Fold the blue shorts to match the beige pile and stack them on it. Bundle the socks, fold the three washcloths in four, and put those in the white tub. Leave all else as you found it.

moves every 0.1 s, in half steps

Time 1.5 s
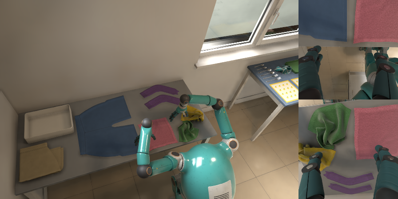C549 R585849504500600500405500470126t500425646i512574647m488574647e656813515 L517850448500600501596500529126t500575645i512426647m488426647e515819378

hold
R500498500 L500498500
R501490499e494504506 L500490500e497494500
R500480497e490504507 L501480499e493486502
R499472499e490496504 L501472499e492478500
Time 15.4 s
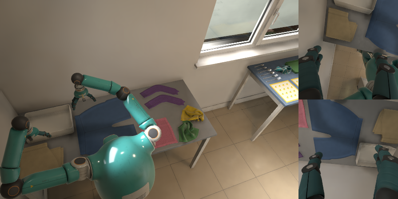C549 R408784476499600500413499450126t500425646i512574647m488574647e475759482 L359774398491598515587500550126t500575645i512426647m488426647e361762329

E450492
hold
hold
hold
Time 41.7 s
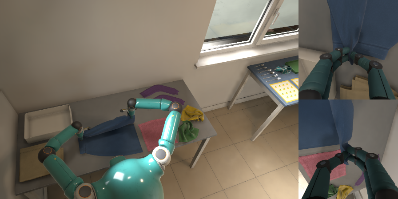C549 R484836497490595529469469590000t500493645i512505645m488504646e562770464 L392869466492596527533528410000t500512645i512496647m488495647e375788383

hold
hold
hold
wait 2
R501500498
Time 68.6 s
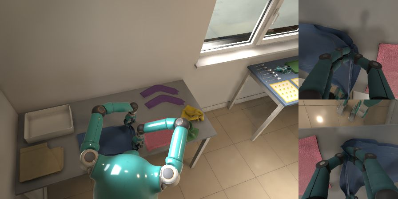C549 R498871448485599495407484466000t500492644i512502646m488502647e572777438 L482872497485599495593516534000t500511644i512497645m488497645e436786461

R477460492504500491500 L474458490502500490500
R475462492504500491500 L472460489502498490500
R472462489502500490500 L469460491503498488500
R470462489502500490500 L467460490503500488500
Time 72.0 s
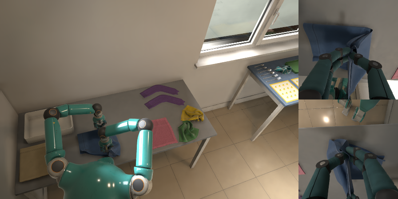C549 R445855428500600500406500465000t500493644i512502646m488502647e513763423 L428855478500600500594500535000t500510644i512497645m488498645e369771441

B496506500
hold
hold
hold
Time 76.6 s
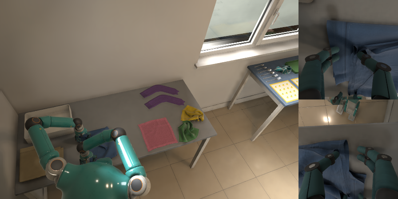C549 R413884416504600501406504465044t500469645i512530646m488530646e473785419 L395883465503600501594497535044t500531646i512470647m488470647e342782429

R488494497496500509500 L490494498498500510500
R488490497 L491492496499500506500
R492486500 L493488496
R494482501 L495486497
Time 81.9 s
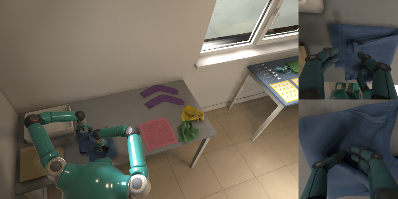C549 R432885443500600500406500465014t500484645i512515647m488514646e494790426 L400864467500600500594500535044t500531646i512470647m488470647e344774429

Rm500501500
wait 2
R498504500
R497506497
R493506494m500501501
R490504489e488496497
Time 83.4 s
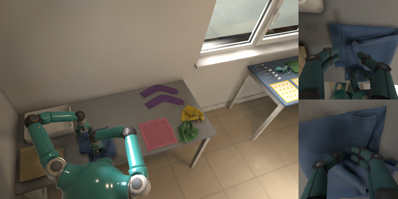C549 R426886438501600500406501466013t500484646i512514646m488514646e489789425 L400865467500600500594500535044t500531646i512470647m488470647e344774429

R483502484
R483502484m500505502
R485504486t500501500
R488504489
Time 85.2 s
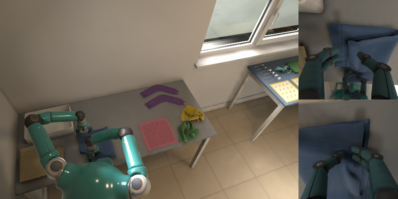C549 R420886430501600500406501465015t500484646i512515647m488518647e483788424 L400865467500600500594500535044t500531646i512470647m488470647e344774429

R499486498
R500484500m500498500
R500484500t500501499m500496499
R500484500
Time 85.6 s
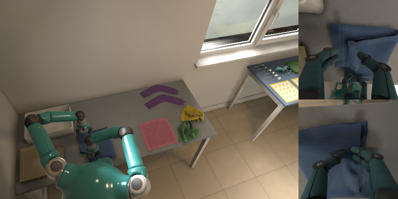C549 R420883430501600500406501465015t500484646i512515647m488517648e484786424 L400864467500600500594500535044t500531646i512470647m488470647e344774429

R500486500
R502488500
R502490500
R502492500
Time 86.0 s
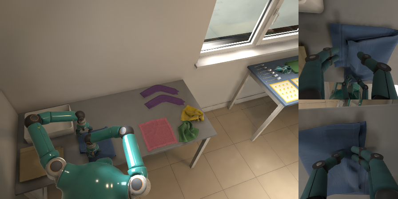C549 R420880430500600500406500465014t500484645i512515647m488516647e485785424 L400864467500600500594500535044t500531646i512470647m488470647e344774429

hold
R500498500
Rt500499500
hold
hold
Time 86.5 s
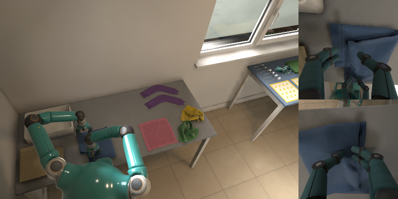C549 R420879430501600500406501465015t500483645i512515647m488515647e485784424 L400864467500600500594500535044t500531646i512470647m488470647e344774429

R506492501500500502500t500498501i500503500m500502500 L509498504t500502500i500498500m500498500
R513480505t500488500i500511500m500511500 L522496509500500502500t500506500i500494500m500494500e523494514
R520470509499500504500t500477500i500519500m500519500 L536496513499500504500e538494523
R526464510499500506500t500479499i500517500m500518500 L543496517499500506500
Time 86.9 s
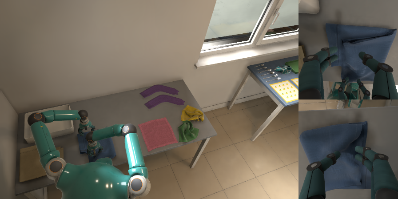C549 R423875431498600500406498465044t500467646i512528647m488528647e489781424 L405864469498600499594502535053t500536646i512465647m488465647e349773431

R533466510497500505500t500490499 L550500516497500505500
R538466515497500505500t500499500 L555496521499500506500
R541478516497500505500 L557498522499500506500
R545490517497500505500 L559500520499500506500
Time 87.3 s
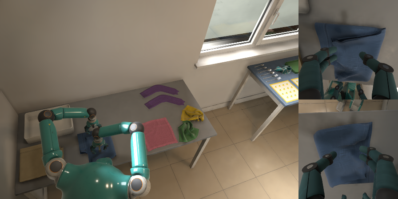C549 R432869434494600498406493465056t500463645i512535647m488536647e500777426 L417863473494600497594507535055t500537646i512464647m488464647e361774438

R547498517497500505500e553494502 L559504520499500506500
R549500518499500506500 L556510522499500506500
R551502518499500506500 L555516521499500506500
R554506517497500505500 L553520519499500506500
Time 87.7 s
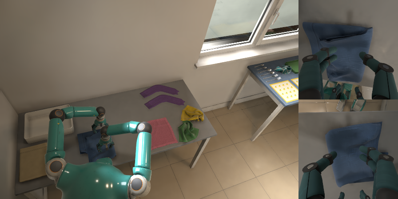C549 R442869439489599496407489465056t500463646i512536647m488536647e513777426 L429866478489599496593512534055t500537646i512464647m488464647e375778444

R551508518497500505500 L548522516499500506500
R545508517499500506500 L542522514499500506500
R536508513499500504500 L532518512
R527508508 L523514508500500502500
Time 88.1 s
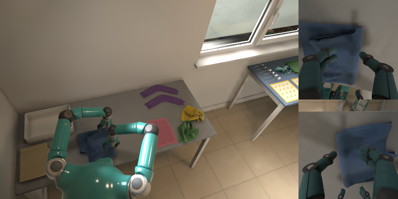C549 R451870442486599495407485466056t500463646i512536647m488536647e523779425 L437870480486599494593515534055t500537646i512464647m488464647e387783446

R514506503 L513508505
R504502501
L500500500
hold
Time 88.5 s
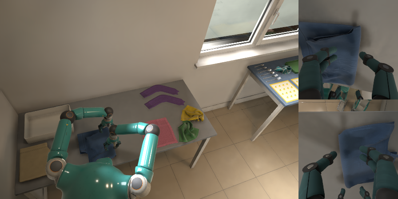C549 R452871442486599495407485466056t500463646i512536647m488536647e525780425 L438871481485599494593516534055t500537646i512464647m488464647e389784446

hold
R500504500 L501504502
R500508500e496500501 L503508503
R500514500e496504501 L504514501
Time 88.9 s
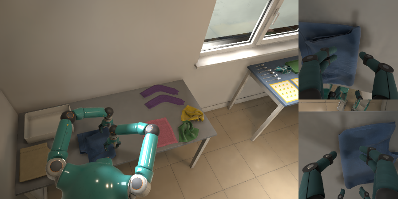C549 R452872442486599495407485466056t500463646i512536647m488536647e525780425 L439872481486599494593515534055t500537646i512464647m488464647e390785447

R498516500e496508501 L506516501
R499520498e498512501 L508520502
R500522498e497512503 L508522502
R502524499e497514503 L505524503
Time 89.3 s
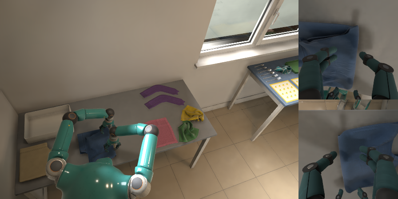C549 R452876442486599495407485466056t500463646i512536647m488536647e524782425 L440876481486599494593516534055t500537646i512464647m488464647e392788447

R502524500e498514501 L503524503
R500522500e498514501 L503522503
R499524498e495514503 L502524500
R500526498e495516503 L500526500
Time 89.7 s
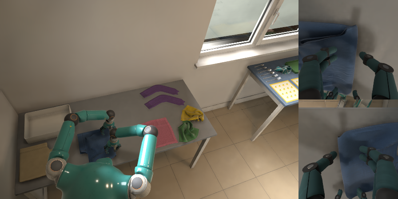C549 R452882442486599495407485466056t500463646i512536647m488536647e523785426 L441882482486599494593516534055t500537646i512464647m488464647e393791447

R502522500e498514501 L500522500
R500520500e498514501 L500520500
R500520500e496514501 L500520498
R500516500e496510501 L500516500
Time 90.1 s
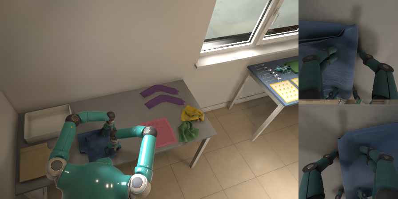C549 R452886442486599495407485466056t500463646i512536647m488536647e522788426 L441886482486599494593516534055t500537646i512464647m488464647e394794447

R500512500e498506500 L500510502
Re498506500 L498508500
R500506500 Lt500501500
Rm500500499
Ri500501499
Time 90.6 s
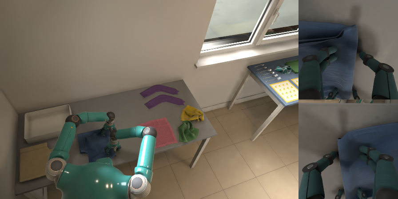C549 R452887442486599495407485466056t500463645i512535647m488536646e522789426 L441886482486599495593515535055t500536645i512464647m488464647e395795447

R500506500498500501500t500504500i500496499m500495499 Lt500496500i500504500m500504500
R498506500497500503500t500505500i500495500m500495500 L496506499499502504500t500495500i500505500m500505500
R495506497 L495504497499502506500i500505500m500505500
R491506496499500506500t500505500i500496500m500496500 L491504496497500505500t500495500i500505500m500505500
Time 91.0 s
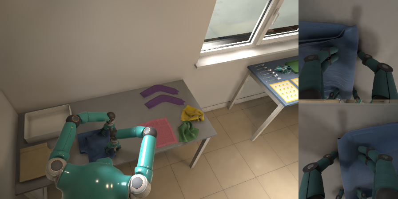C549 R452886442486599495407485466051t500464645i512532647m488533646e522789426 L441886482485599495593516534049t500534645i512467647m488467647e395795447

R491506496498500508500t500505500i500495500m500496500 L491506496497500505500t500495500i500505500m500505500
R491506496496500507500i500495500m500496500 L490506498499500506500i500505500m500505500
R491506496496500507500t500505500i500495500m500496500 L491506496498500508500t500496501i500505500m500506500
R491508496496500507500i500495500m500496500 L489506495496500507500t500496501i500505500m500506500
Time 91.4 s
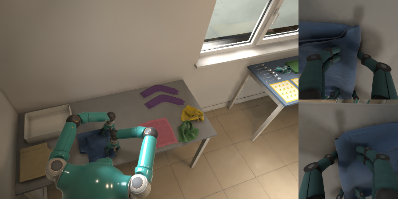C549 R451886441482598493408481466042t500467645i512526646m488527646e523790426 L440886481482598493592520534039t500530645i512473647m488473647e396795447

R491508496496500507500t500505500i500495500m500496500 L489506495496500507500t500495500i500505500m500506500
R491508494496500507500i500495500m500496500 L488506497496500507500t500495500i500506500m500506500
R491508496496500509500i500495500m500496500 L488506497496500509500t500495500i500506500m500506500
R491508496496500509500t500504501i500495500m500496501 L488506497498500510500t500495500i500506500m500506500
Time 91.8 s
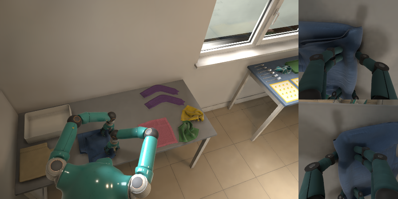C549 R450886441478597492409476467035t500469645i512521647m488523646e524792426 L438886481477597491591524534029t500525646i512479647m488480647e397796447

R491510496496500509500i500495500m500496501 L491506496498500510500t500495500i500506500m500506500
R491510494495498511500t500504500i500495500m500496500 L490506498496500509500t500495500i500506499m500507499
R491510494495498511500t500504500i500495500m500495500 L490506498496500509500t500495500i500507499m500507499
R491512494495500511500i500495500m500495500 L490506498496500509500t500495500m500507499
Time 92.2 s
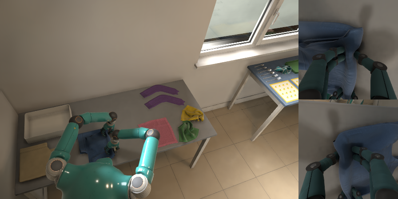C549 R448886441473596490410471467027t500473645i512516647m488518647e526794425 L437886480472596490590530533019t500521645i512484647m488486647e400796446

R491512496495500511500t500503501i500494500m500495500 L490506498498500510500t500501500i500506500m500506500
R491512494495500511500t500503501i500494500m500494500 L490506498498500510500t500501500i500505500m500506500
R491512494495500511500t500503501i500494500m500494500 L490506498496500509500i500506500m500506500
R491512494496500509500t500498501i500493499m500494499 L490508498496500509500i500506499m500507499
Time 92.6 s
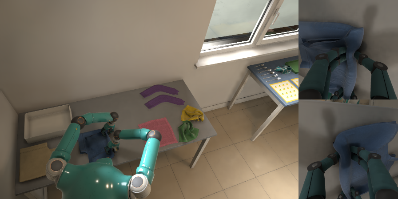C549 R448886440467594489412465468020t500475645i512512648m488514648e529796425 L436886480467594488588535532016t500522645i512489647m488491648e403797446

R493514494496500509500i500492499m500493499 L490508498496500509500i500507499m500507499
R493514494i500492499m500493499 Lt500500501i500506499m500507499
Ri500492499m500493499 L492510498499500504500i500506499m500507499
Rt500498501i500491498m500493499 Li500506499
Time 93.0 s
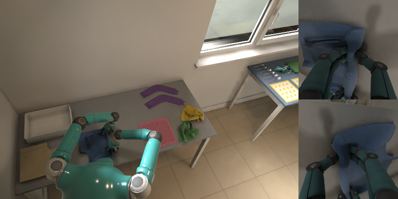C549 R447885440465593488413463468019t500473644i512508648m488510648e530797424 L436886480465593487587538532011t500523645i512494647m488496648e405798446

Ri500496498m500492499 Li500506500
Rt500498501m500492499 Lt500499500i500504500m500503499
Rm500491498 Lt500487496i500510495m500512494
Rt500509499i500488495m500489495 Lt500476490i500518489m500521489
Rt500520494i500480490m500481489 Lt500469485i500523486m500525485
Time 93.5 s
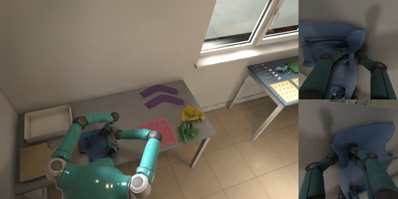C549 R447885440465593488413463468018t500472644i512507648m488507648e530797424 L436886480464593487587538532006t500521645i512496647m488498647e405798446

Rt500529489i500474486m500475485 Lt500472486
Rt500528489
Ri500478488
hold
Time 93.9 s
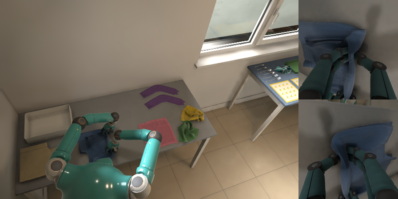C549 R446886440464592488413462468007t500478643i512502645m488503646e531798424 L436886479464592487587538532003t500518644i512497646m488499646e405798446

hold
R499504498499500498500 L494500501
R497494497499500496500 L492490500500500498500
R493482496499500494500i500478487e486476505 L488478497501500494500
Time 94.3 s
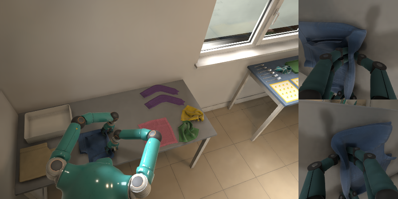C549 R446885440465593487413463468006t500478643i512501646m488502646e530797424 L435885479464593487587538532003t500518644i512497646m488499646e403797446

R489468495501500494500t500525489m500478488e482464506 L486466497502500492500
R485460492502500492500i500478487 L485460494502500492500e465454502
R483458492502500492500 L483458492502500492500e461454499
R479458493502500492500 L478458491502498492500
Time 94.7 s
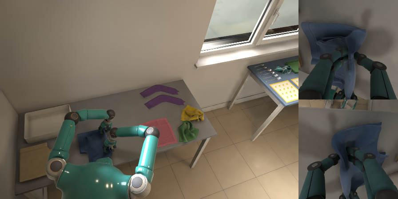C549 R443877439470595489411468467006t500478643i512501646m488501646e526788426 L432876478470595489589532532003t500518644i512497646m488499646e395787447

R478460491502500492500 L476462488502498492500
R476460490504500493500 L474462488502500492500
R476460488504500491500 L474462488502500492500
R474462488502500490500 L474464488502500492500
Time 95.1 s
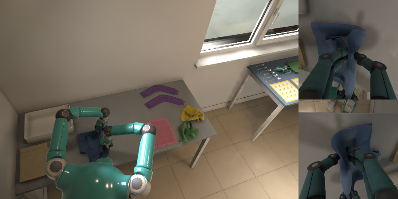C549 R438867436477597492409476466006t500478643i512501646m488501646e520781426 L426867476476597492591525534003t500518644i512497646m488499646e384779445

R474462488502500492500 L474464488502500492500
R474462488502500492500e466466498 L472464487502500492500
R476462488502500492500i500478487e464464496 L472464487502500490500
R476460488502500492500 L474464488502500490500
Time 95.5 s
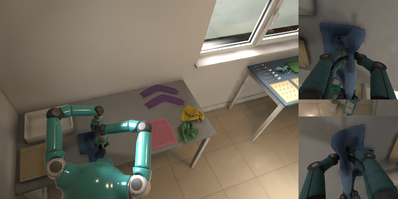C549 R433858434483598493408482466006t500477644i512500646m488501646e512773425 L420858473483598494592518534003t500518644i512497646m488499646e372773442

R476458488504500493500 L476460488502500492500
R478460489504500493500 L478460489502500492500
R482458490502500492500 L478460489502500492500
R482456490502500492500 L480458489502500492500
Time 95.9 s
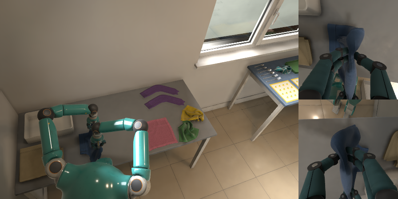C549 R429850431488599495407487466006t500477644i512500646m488501646e506767424 L416850471488599496593513534003t500518644i512497646m488499646e363767437

R480458489502500492500 L480458489502500492500
R480458489502500492500e470468487 L480460487502498492500
R482458490504500493500 L480458487501498494500
R484456488504500493500 L482456490501500494500
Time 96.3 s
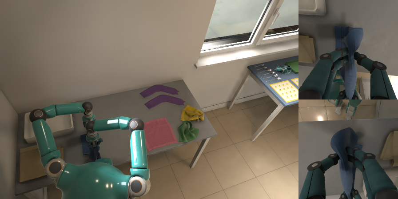C549 R425840429494600498406494465006t500477644i512500646m488501646e500760421 L411840468494600498594506535003t500518644i512497646m488499646e354763432

R486454490502500492500 L486456490502500492500e472478473
R489454493502500492500 L488456491502500492500
R492454492502500492500 L491454494502500492500
R495452495 L497452495
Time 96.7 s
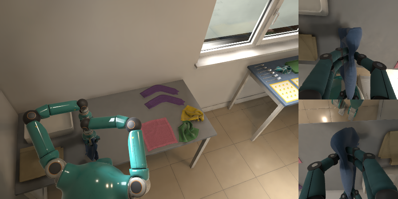C549 R423830427500600500406500465006t500477644i512500645m488500646e496755418 L409830466500600500594500535003t500518644i512497646m488499646e349759426

R499452496500500498500e497472485 L501452496500500498500
R502450499 L500454498
R502452499 L500452498
R500456498 L500456498
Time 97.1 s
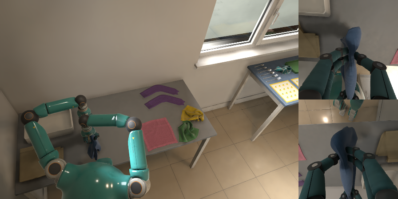C549 R423820426500600500406500465006t500477644i512500646m488500645e496750415 L409819466500600500594500534003t500518644i512497646m488499646e348756424

R500460498 L500462500
R500468500 L502468500
R500478500 L502476499
R500488500 L500488500
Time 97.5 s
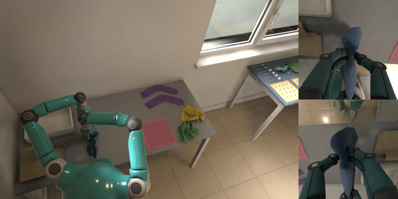C549 R423814426500600500406500465006t500477644i512500645m488500645e496747414 L409814466500600500594500534003t500519644i512497646m488499646e348754423

hold
L500500500
hold
hold
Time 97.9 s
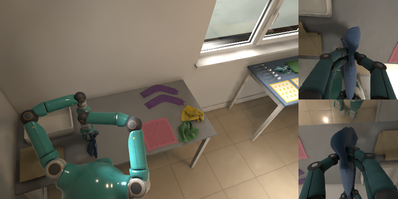C549 R423813426500600500406500465006t500477644i512500645m488500645e496747414 L409813466500600500594500534003t500519644i512497646m488499646e348754423

hold
hold
L501500502
hold
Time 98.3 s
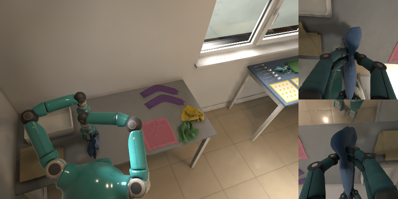C549 R423813426500600500406500465006t500477644i512500645m488500645e496747414 L410813466500600500594500534003t500519644i512497646m488499646e349754423

hold
hold
hold
hold
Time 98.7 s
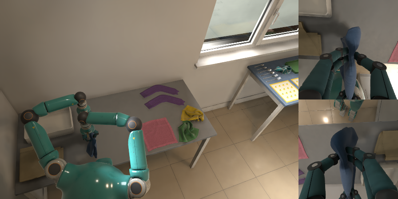C549 R423813426500600500406500465006t500477644i512500645m488500645e496747414 L410813466500600500594500534003t500519644i512497646m488499646e349754423

hold
hold
hold
R502498500502502500500 L502500500 B500500501
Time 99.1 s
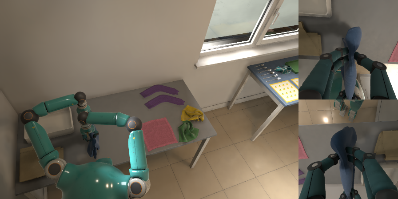C549 R423813426500600500406500465006t500477644i512500645m488500645e496747414 L410813466500600500594500534003t500519644i512497646m488499646e349754423

R504498501 L504500501 B500500503
R506500501500502500500 L508498502500502498500 B500500504
R506500501 L510498502 B500499506
R508500502500504500500 L511500505500504500500 B500499507
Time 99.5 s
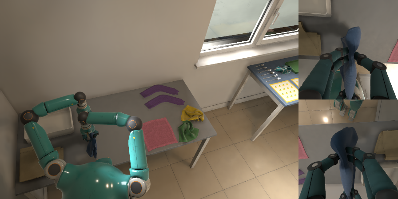C549 R423813426500600500406500465006t500477644i512500645m488500645e497747414 L410813466500600500594500535003t500519644i512498646m488499646e349754422

R510498502 L515500506 B500500509
R511500505500504500500e507492496 L517500506500504500500 B500500510
R513500506501504498500 L519500507500504500500 B500500512
R514498504501506498500 L521498508500506500500 B500500513
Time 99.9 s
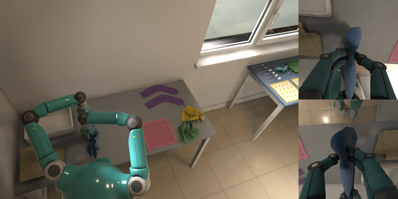C549 R423813426500600500406501465006t500477644i512500645m488500645e497746415 L410813466500600500594500535003t500519644i512498646m488499646e350754421

R515500504500506500500 L525500507500506500500 B500500515
R517500507500506500500 L524500509500506500500e522492511 B500500516
R519500508500508500500 L526500510500506500500 B499500517
R519498506500508500500 L529498509501508498500 B499499518
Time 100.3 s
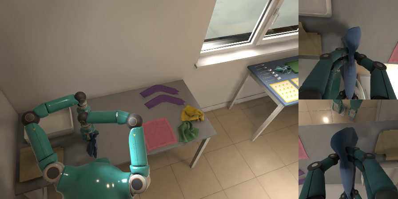C549 R423813427500600500406500466006t500477644i512500645m488500645e497746418 L410813466500600499594500535003t500519644i512498646m488499646e351753420

R521498505500508500500 L531498508503508499500 B500499519
R523500506500508500500 L534498512502508501500 B500500520
R523500508500508500500 L535500515500508500500 B500500521
R520500510500508500500 L534500513500508500500 B500500522
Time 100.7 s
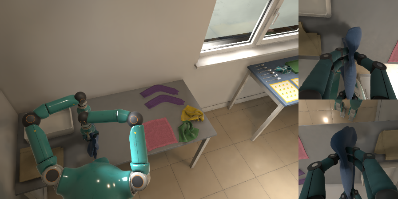C549 R423813427500600500406500466006t500477644i512500645m488500645e498746421 L410813466500600500594500534003t500519644i512498646m488499646e353753417

R523498507500508500500 L534498512500508500500 B500499523
R525498508500510500500 L537498511500510500500 B499499524
R525498507500510500500e521492496 L538500513500510500500 B499499524
R525500507500510500500e521492497 L540500514500510500500 B500500524
